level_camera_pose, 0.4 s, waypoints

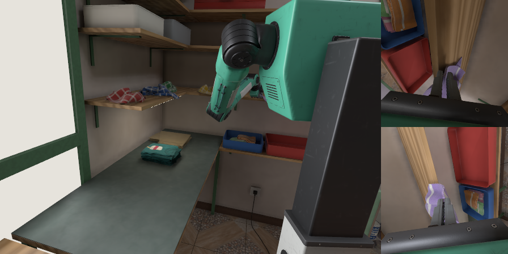R 656 155 1242, 22 52 82, -19 85 -49, 3. L 472 166 1401, 55 50 67, 28 -86 42, 9. Base. Camera 1387, 1 28 96, 100 -5 0
R664539560522552582481585451003 L618541600555550567528414542009 B500500500

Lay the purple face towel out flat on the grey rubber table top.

R664539560522553582481585451002 L618542600555550566528414542006 B501500500
